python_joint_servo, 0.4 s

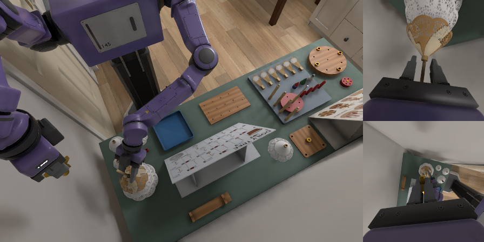R joints 143 -2 15 42 23 -122 -66, 601 -205 588, 9 -17 -98, -88 -47 0, 10. L joints 70 5 95 77 -119 -57 51, 580 -171 215, 50 -50 -71, 71 70 0, 36. Torso joints 816. Camera 768 14 973, -38 10 -92, 39 92 -6
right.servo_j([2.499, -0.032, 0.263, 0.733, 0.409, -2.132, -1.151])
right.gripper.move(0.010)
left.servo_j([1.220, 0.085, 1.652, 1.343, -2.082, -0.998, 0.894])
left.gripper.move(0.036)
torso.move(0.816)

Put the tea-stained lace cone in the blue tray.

right.servo_j([2.500, -0.032, 0.263, 0.734, 0.408, -2.131, -1.151])
right.gripper.move(0.000)
left.gripper.move(0.000)
